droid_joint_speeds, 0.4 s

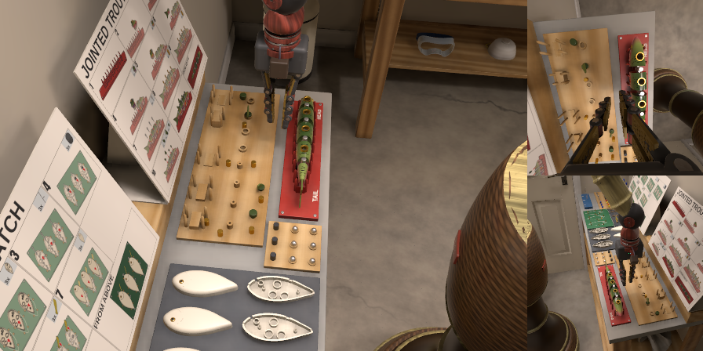R joints 16 24 34 87 -1 35 -114, 583 -165 96, -1 -1 -100, -99 -15 1, 17. Torso joints 331. Base. Camera 397 633 852, 17 -63 -76, -96 -28 2

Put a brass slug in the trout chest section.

[-0.26, 0.17, 0.03, -0.12, 0.02, -0.09, 0.70, 0.87, 0.000, 0.000, 0.000, 0.000]
